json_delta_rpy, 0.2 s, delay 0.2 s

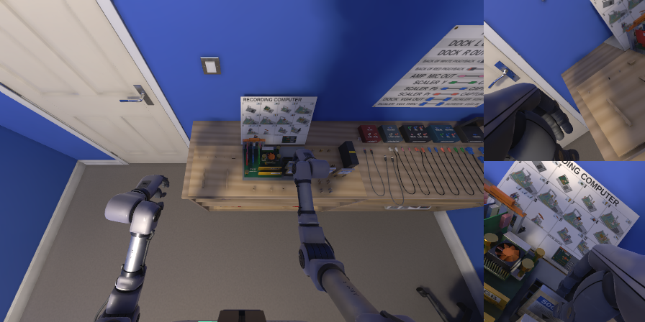R 571 -287 135, 5 1 -100, 100 -1 5, 3, tips 14 37 124, 21 55 126, 5 55 125, -12 43 56, -28 40 51. L 391 330 246, 0 0 -100, -100 -3 0, 21, tips 15 -29 125, 22 -65 125, 5 -64 125, -11 -40 66, -27 -37 59. Base. Head 0 66. Camera 220 0 926, 41 0 -91, 0 -100 0

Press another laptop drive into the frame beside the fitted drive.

{"right": {"position": {"x": 0.2, "y": 0.0, "z": -5.4}, "grip": 0.00}, "left": {"grip": 0.21}}
